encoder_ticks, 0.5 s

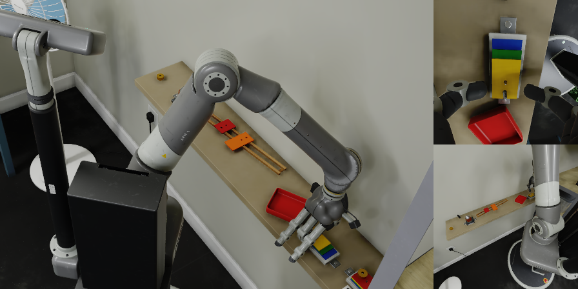R joints 47 25 -38 108 1 63 114, 154 -489 928, -2 2 -100, -72 70 3, 51, tips 0 -38 160, 30 124 158, 0 36 162, -30 121 160. Torso joints 691. Base. Camera -862 -267 2268, 69 6 -72, 17 -98 8
2586,2337,1617,3281,2054,2764,3343,51,0,-38,160,30,124,158,0,36,162,-30,121,160,691,0,0,2048

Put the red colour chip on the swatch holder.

2582,2329,1612,3275,2042,2781,3343,55,0,-41,164,30,123,157,0,40,165,-30,123,157,691,0,0,2048
